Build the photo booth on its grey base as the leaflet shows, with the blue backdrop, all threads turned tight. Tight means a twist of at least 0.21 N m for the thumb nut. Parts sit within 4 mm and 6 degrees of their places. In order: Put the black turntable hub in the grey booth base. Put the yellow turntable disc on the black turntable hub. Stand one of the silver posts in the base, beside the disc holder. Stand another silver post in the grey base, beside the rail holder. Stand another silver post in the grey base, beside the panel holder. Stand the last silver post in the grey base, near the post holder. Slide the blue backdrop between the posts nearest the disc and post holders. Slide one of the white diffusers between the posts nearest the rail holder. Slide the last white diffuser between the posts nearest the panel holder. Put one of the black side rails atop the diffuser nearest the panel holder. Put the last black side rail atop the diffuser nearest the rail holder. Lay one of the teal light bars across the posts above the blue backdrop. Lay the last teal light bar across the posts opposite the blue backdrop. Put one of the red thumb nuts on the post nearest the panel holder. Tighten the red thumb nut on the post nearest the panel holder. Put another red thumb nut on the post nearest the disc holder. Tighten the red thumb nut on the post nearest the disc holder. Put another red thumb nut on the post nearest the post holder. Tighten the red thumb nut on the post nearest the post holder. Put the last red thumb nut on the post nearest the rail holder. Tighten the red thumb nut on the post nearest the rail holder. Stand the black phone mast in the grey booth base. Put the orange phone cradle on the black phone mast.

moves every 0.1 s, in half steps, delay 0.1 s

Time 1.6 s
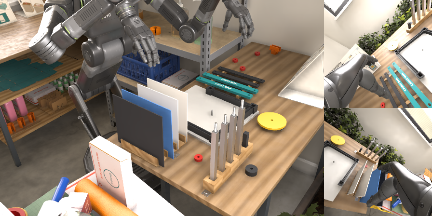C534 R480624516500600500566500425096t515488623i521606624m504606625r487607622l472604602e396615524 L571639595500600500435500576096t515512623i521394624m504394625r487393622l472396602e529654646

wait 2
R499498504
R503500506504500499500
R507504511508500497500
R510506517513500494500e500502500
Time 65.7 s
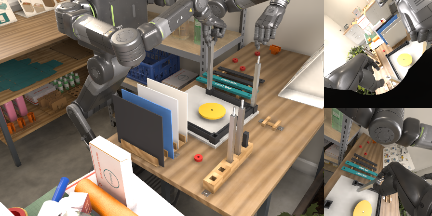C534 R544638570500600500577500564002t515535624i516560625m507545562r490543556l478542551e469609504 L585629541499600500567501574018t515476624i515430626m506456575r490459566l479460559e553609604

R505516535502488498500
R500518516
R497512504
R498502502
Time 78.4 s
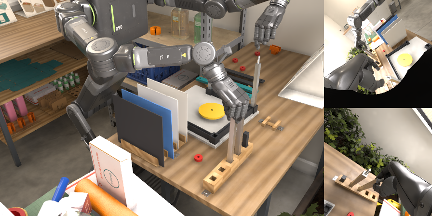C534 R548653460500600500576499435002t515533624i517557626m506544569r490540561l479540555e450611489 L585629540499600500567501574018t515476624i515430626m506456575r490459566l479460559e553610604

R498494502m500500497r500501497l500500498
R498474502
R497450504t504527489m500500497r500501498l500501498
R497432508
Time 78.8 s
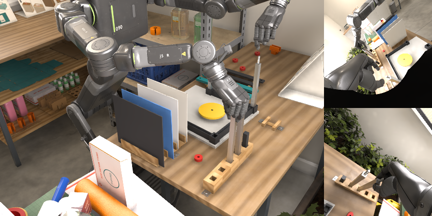C534 R548651460500600499576499435003t515533624i517558626m506544565r490541558l479540553e450610489 L585629540499600500567501574018t515476624i515430626m506456575r490459566l479460559e553610604

R492430515
R480444542m500501499r499501499l500501499e485472490
R466464570502502502500
R455484595502502502500
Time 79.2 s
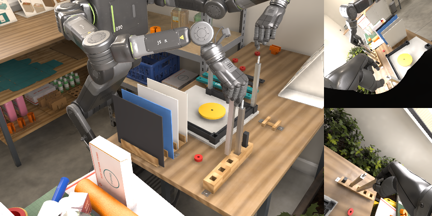C534 R546639466501600499576499435003t515533624i517557626m506545563r490542556l478541551e449605488 L585629540499600500567501574018t515476624i515430626m506456575r490459566l479460559e553610604

R450490604
R449498608500502500500
R449498610e481500491
R451498609500502500500e492496497
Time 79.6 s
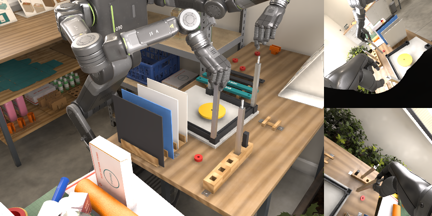C534 R536638486501600499575499433003t515533624i517557626m506545563r490542556l478541551e442605484 L585629540499600500567501574018t515476624i515430626m506456575r490459566l479460559e553610604

R449498610502502502500e500496500
R451500611502502502500e508498503
R449500612502502502500
R445496608500504500500
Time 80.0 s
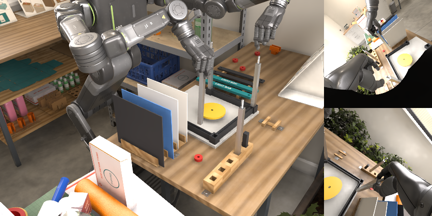C534 R527638507500600499574499432003t515533624i517557626m506545563r490542556l478541551e441604484 L585629540499600500567501574018t515476624i515430626m506456575r490459566l479460559e553610604

R440498605
R427498591t505528489r500501500e511484506
R417498578502502502500e498456500
R412500553e479436493
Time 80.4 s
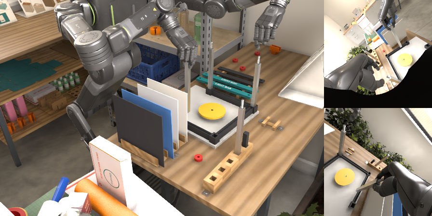C534 R514638526501600499573498431003t516533624i517557626m506545563r490543556l478541551e444603485 L585629540499600500567501574018t515476624i515430626m506456575r490459566l479460559e553609604

R419504532e471440494
R442514514e473468492
R467520508e485494494
R485520504
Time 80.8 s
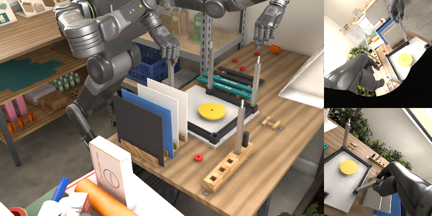C534 R501640532501600499572499431003t516533624i517557626m506545563r490543556l478541551e439593484 L585629540499600500567501574018t515476624i515430626m506456575r490459566l479460559e553609604

hold
hold
hold
hold
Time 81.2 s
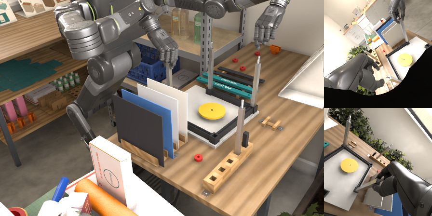C534 R500642532500600500572500431003t516533624i517557626m506545563r490543556l478541551e439594483 L585629540499600500567501574018t515476624i515430626m506456575r490459566l479460559e553609604

R498498502498502500500
R496500499498508498500
R496504499499510496500
R496508501
R498510502
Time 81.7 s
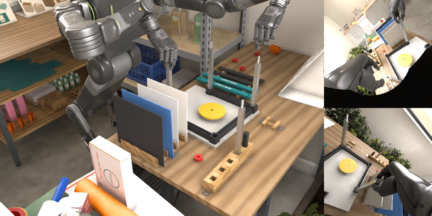C534 R500642532501600499569498428003t516533624i517557626m506545563r490543556l478541551e439594484 L585629540499600500567501574018t515476624i515430626m506456575r490459566l479460559e553609604

R498510502
R498510502
R498510502
R498510502
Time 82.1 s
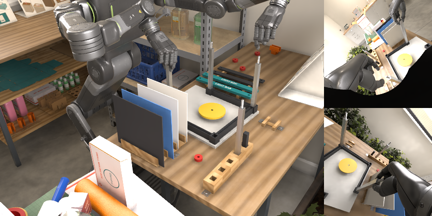C534 R499645532502600499568498427003t516533624i517557626m506545563r490543556l478541551e440596484 L585629540499600500567501574018t515476624i515430626m506456575r490459566l479460559e553609604

R498510502
R498510502
R498510502
R498510502
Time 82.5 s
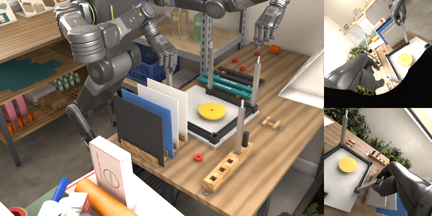C534 R499647532502600499568498427003t516533624i517557626m506545563r490543556l478541551e440597484 L585629540499600500567501574018t515476624i515430626m506456575r490459566l479460559e553609604

R498512502
R498510502
R498510500
R498510500
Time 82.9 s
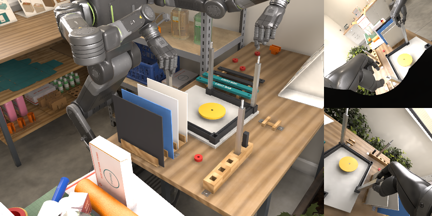C534 R499650532502600499568498427003t516533624i517557626m506545563r490543556l478541551e440599484 L585629540499600500567501574018t515476624i515430626m506456575r490459566l479460559e553609604

R498512500
R498510502
R498508502
R498498502
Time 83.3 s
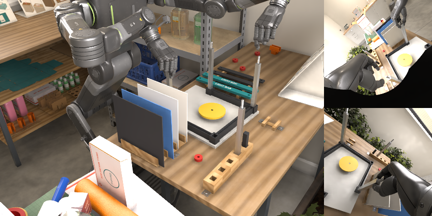C534 R499652532502600499568497427003t516533624i517557626m506545563r490543556l478541551e440600483 L585629540499600500567501574018t515476624i515430626m506456575r490459566l479460559e553609604

Rt505528488
hold
hold
hold
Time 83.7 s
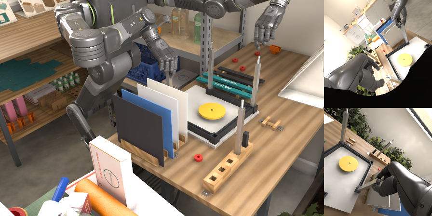C534 R500652532502600499568498427003t516533624i517557626m506545563r490543556l478541551e440600483 L585629540499600500567501574018t515476624i515430626m506456575r490459566l479460559e553609604

hold
Rt504521492i503479491
Rt501507498i501493498
Rt500499500i500501500
Rt500499500i500501500
Rt500499500i500501500
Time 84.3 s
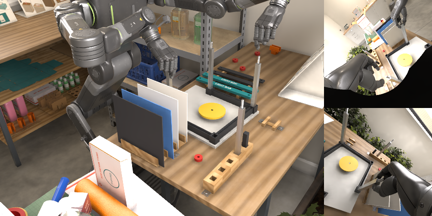C534 R499652532502600499569498427006t516531624i517559626m506545563r490543556l478541551e440600483 L585629540499600500567501574018t515476624i515430626m506456575r490459566l479460559e553609604

Rt500498500i500502500
Rt500495500i499506500m500500502r500499501l500499501
Rt500493500i499508499m500500504r500500503l501498503
Rt500496500i499506499m500499504r500499504l501498505
Rt499499500m500499507r500497505
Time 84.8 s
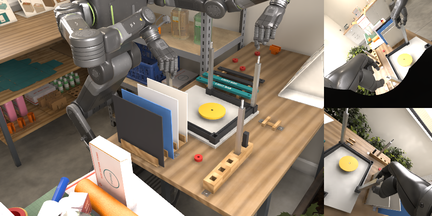C534 R499652532502600499569498427013t516526624i516565626m506545565r490542557l478540552e440600483 L585629540499600500567501574018t515476624i515430626m506456575r490459566l479460559e553609604

Ri499501500r500498506
Rm500501504r500499505l500501503
Rm500500502
Rm500500502l500500503
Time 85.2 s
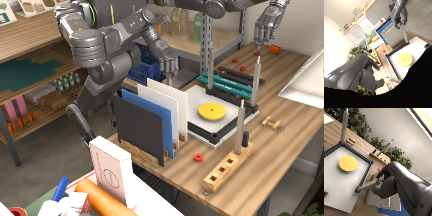C534 R499652532502600499569498427016t515525624i515569625m506544572r490540564l479539556e440600483 L585629540499600500567501574018t515476624i515430626m506456575r490459566l479460559e553609604

Ri500499500r500500501
Rm500500502
R498482502t500498500i500502500
R498456502
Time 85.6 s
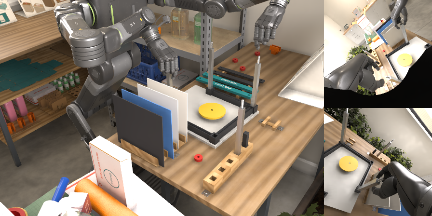C534 R499652532502600499569498427016t515525624i515568625m506544574r490540566l478539559e440600483 L585629540499600500567501574018t515476624i515430626m506456575r490459566l479460559e553609604

R498424502e494440503 Le500498500
R498400502e487414506
R504388497e483416508
R512390487e479428509
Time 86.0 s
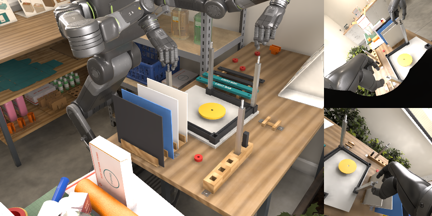C534 R499639532502600498568498427019t515523624i515570625m506544575r490540566l478539559e439590484 L585629540499600500567501574018t515476624i515430626m506456575r490459566l479460559e553609604

R531416466500498500500e471440506
R554462441e476474499
R571496421500496502500e487508492
R578512414
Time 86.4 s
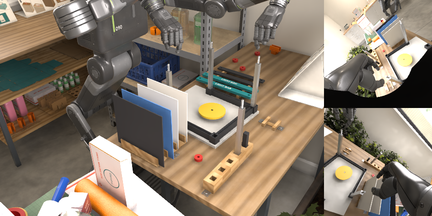C534 R505623526502600498569498428019t515523624i515570625m506544575r490540566l478539559e434579485 L585629541499600500567501574018t515476624i515430626m506456575r490459566l479460559e553609604

R580516412500496500500
R578516414500496498500
R578516414500496498500
R578516414498496500500
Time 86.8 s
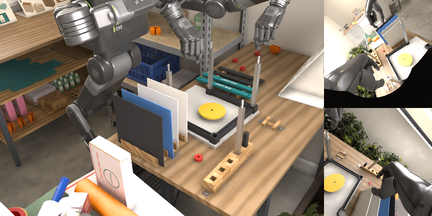C534 R521626509500600500571499430019t515523624i515570625m506544575r490540566l478539559e436584484 L585629540499600500567500574018t515476624i515430626m506456575r490459566l479460559e553609604

R580518414498496500500
R578518416498496500500
R578516416500496498500
R578516416500496498500
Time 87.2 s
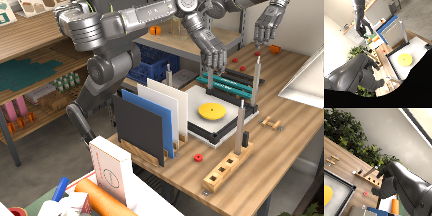C534 R537629491500600500573500432019t515523624i515570625m506544575r490540566l478539559e442589486 L585629540499600500567501574018t515476624i515430626m506456575r490459566l479460559e553609604

R575518419498496498500e563520531
R570522427498496500500e568516537
R554528445e558516536
R531538466
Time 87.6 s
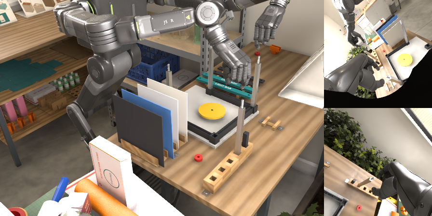C534 R552632475500600500575501434019t515523624i515570625m506544575r490540566l478539559e454592492 L585629540499600500567500574018t515476624i515430626m506456575r490459566l479460559e553609604

R512530485
hold
R498506502
hold
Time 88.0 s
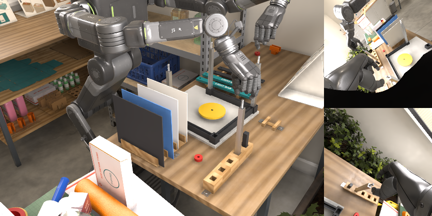C534 R556638470500600500575500434019t515523624i515570625m506544575r490540566l478539559e458595494 L585629540499600500567501574018t515476624i515430626m506456575r490459566l479460559e553610604

hold
hold
R498498502
R498500502
R498512502500498500500
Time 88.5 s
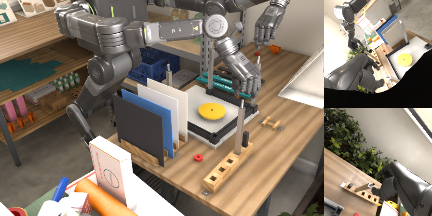C534 R556638470500600500575500434019t515523624i515570625m506544575r490540566l478539559e459596494 L585629540499600500567501574018t515476624i515430626m506456575r490459566l479460559e553610604

R498526502
R496536499
R496538499500498498500
R496540501
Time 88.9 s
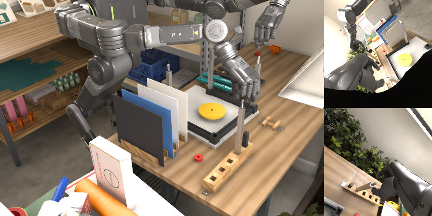C534 R556643470500600500576500435019t515523624i515570625m506544575r490540566l478539559e458598494 L585629540499600500567501574018t515476624i515430626m506456575r490459566l479460559e553610604

R498538502t500503500i500497500
R498534502500498500500t500506500i500495500
R498530502
R498518502t500505500i500495500
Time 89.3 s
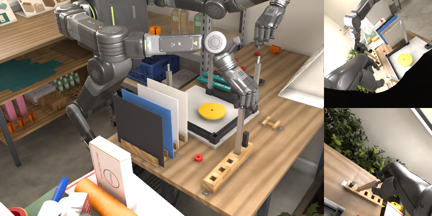C534 R556651470500600500577500436015t515526624i515568625m506544575r490540566l478539559e458603493 L585629540499600500567501574018t515476624i515430626m506456575r490459566l479460559e553610604

Rt500504500i500495500
Rt500504500i500495500
R496498501t500504500i501495500
Rt500505500i501495500
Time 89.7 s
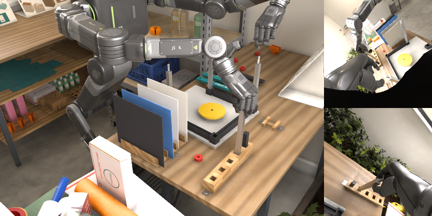C534 R556653470500600500577500436006t515532624i515562626m506544575r490540566l478539559e458604493 L585629540499600500567501574018t515476624i515430626m506456575r490459566l479460559e553610604

Rt500505499i500495499
Rt501515494i502485494m500500497r500500498l501500498
Rt503525490i505476489r500500497
Rt503527488i505474487m500500497r500500497l501500497
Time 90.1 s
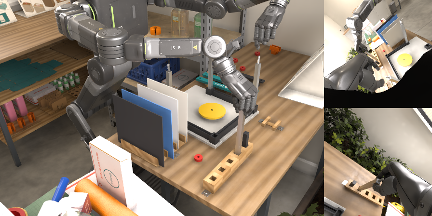C534 R556653470500600500577500436003t515533625i516560626m506544574r490540566l479539559e458604493 L585629540499600500567501574018t515476624i515430626m506456575r490459566l479460559e553610604

Rt503528488i505474488m500500497r500500497
R498496502m500500497r500500497l501500498
Rm500500497r500500497l500500498
Rm500500497r500500497l500500498
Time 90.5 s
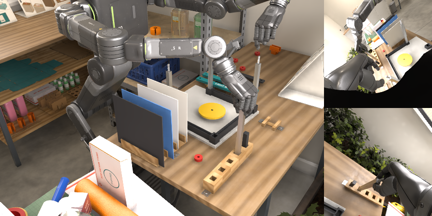C534 R556654470500600500577500436002t515534624i516559625m507544570r490540562l479539556e458604493 L585629540499600500567501574018t515476624i515430626m506456575r490459566l479460559e553610604

hold
R498492502m500500497r500501497l500501498
R498474502
R498450502m500500497l500501498
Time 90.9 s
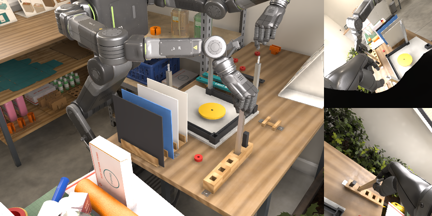C534 R556653470500600500577500436002t515534624i516559625m507544567r490540559l479540553e458604493 L585629540499600500567501574018t515476624i515430626m506456575r490459566l479460559e553610604

R495434505e499462504
R490432513m500501498r500501499l500501499e494460501
R473444533500502500500
R456466557500506500500
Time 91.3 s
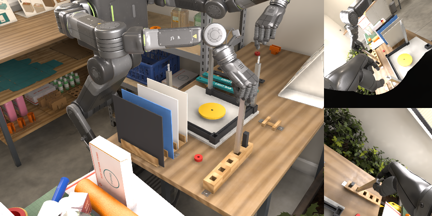C534 R556642471500600500577500436002t515534624i516559625m507544564r490541557l478541551e457597493 L585629540499600500567501574018t515476624i515430626m506456575r490459566l479460559e553609604

R443482577500508500500t504527489r499501499
R438492585500508500500
R441500577502506500500
R451504564502506500500e478494487
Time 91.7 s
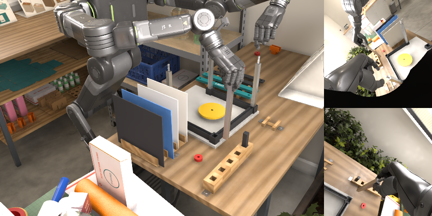C534 R546638484501600499574499433003t515534624i516559625m507545563r490542556l478541551e449595488 L585629540499600500567501574018t515476624i515430626m506456575r490459566l479460559e553609604

R468514544
R483522524
R492518511
hold
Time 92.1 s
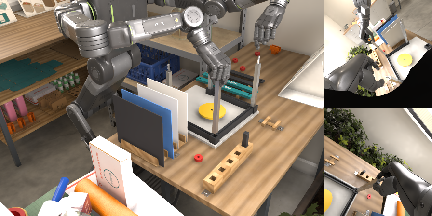C534 R539641493501600500572499431003t515534624i516559625m507545563r490542556l478541551e445595486 L585629540499600500567501574018t515476624i515430626m506456575r490459566l479460559e553609604

hold
hold
hold
R498498502500504500500t505527489r500501500
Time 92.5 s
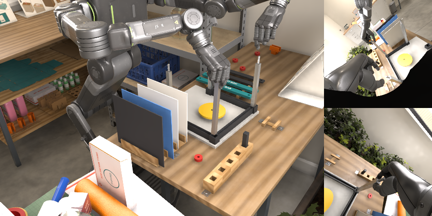C534 R539642494501600500572500431003t515534624i516559625m507545563r490542556l478541551e445595486 L585629540499600500567501574018t515476624i515430626m506456575r490459566l479460559e553609604

R496500501498508498500
R494500503498508498500
R494500503498506498500
R496502503498504498500
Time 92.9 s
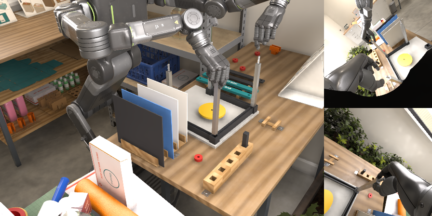C534 R539642494502600500569499428003t516534624i516559625m507545563r490543556l478541551e445595486 L585629540499600500567501574018t515476624i515430626m506456575r490459566l479460559e553609604

R496508501
R498510502
R498510500
R498510502
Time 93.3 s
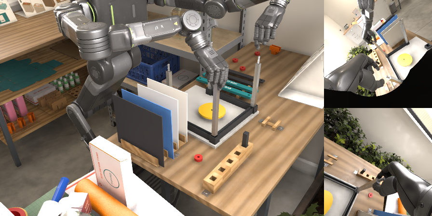C534 R538644494502600499568498427003t516534624i516559625m507545563r490543556l478541551e445596486 L585629540499600500567501574018t515476624i515430626m506456575r490459566l479460559e553609604

R498510502
R498510502
R498510502
R498510502
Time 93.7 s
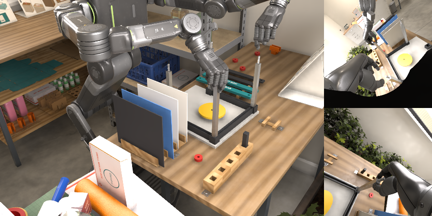C534 R538646494502600499568498427003t516534624i516559625m507545563r490543556l478541551e445598486 L585629540499600500567501574018t515476624i515430626m506456575r490459566l479460559e553609604

R498510502
R498510500
R498508502
R498508502
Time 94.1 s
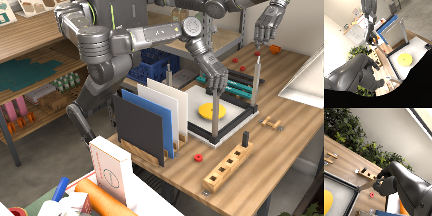C534 R538649494502600499568498427003t516534624i516559625m507545563r490543556l478541551e445599486 L585629540499600500567501574018t515476624i515430626m506456575r490459566l479460559e553609604

R498510502
R498510502
R498510502
R498510502e506498503
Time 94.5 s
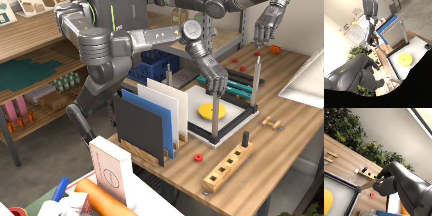C534 R538652494502600499568498427003t516534624i516559625m507545563r490543556l478541551e445600486 L585629540499600500567501574018t515476624i515430626m506456575r490459566l479460559e553609604

Re504496503
R498498500e500504500
hold
hold
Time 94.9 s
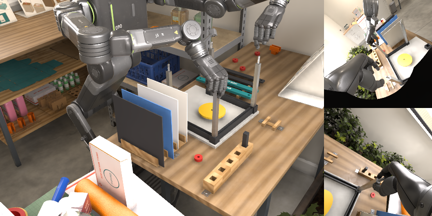C534 R538652494503600499568497427003t516534624i516559625m507545563r490543556l478541551e445600486 L585629541499600500567501574018t515476624i515430626m506456575r490459566l479460559e553609604

R498498502
hold
hold
R498482502
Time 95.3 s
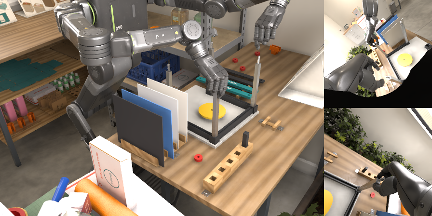C534 R538652494502600499568498427003t516534624i516559625m507545563r490543556l478541551e445600486 L585629540499600500567501574018t515476624i515430626m506456575r490459566l479460559e553609604

R498464502
R500452500
R498458502
R498472502
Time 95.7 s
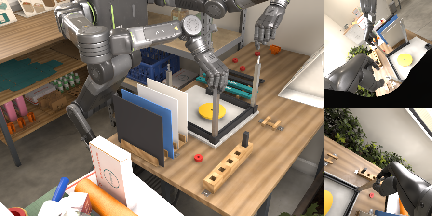C534 R538647494502600499568498427003t516534624i516559625m507545563r490543556l478541551e445598486 L585629540499600500567501574018t515476624i515430626m506456575r490459566l479460559e553609604

hold
hold
hold
hold
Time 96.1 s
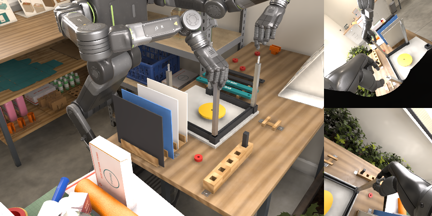C534 R538644494502600499568498427003t516534624i516559625m507545563r490543556l478541551e445597486 L585629540499600500567501574018t515476624i515430626m506456575r490459566l479460559e553609604

R498498500
R498500500500498500500
R498504498
R498508500500498502500
R498510500
R498510502
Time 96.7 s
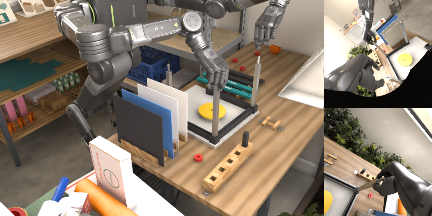C534 R538645494502600499569498427003t516534624i516559625m507545563r490543556l478541551e445598486 L585629540499600500567501574018t515476624i515430626m506456575r490459566l479460559e553609604

R498510502
R498508502
R498508502
R498510502
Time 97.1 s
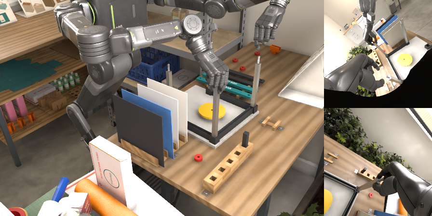C534 R538647494501600499569498428003t516534624i516559625m507545563r490543556l478541551e445599486 L585629540499600500567501574018t515476624i515430626m506456575r490459566l479460559e553609604

R498510502
R498510502
R498510502
R498512502
